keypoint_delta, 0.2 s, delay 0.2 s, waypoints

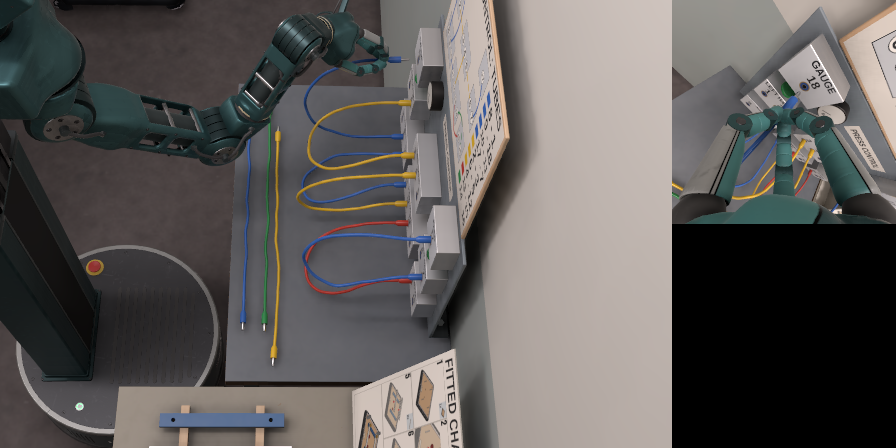R 162 1291 1009, 78 61 12, 32 -24 -92, 0, tips 0 -9 153, 2 1 151, -8 4 154. Base. Camera 2428, 5 89 45, 100 -6 0

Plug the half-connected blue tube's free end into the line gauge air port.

R500500499496503514505496487t500519489i482490487m523487484 B500500500
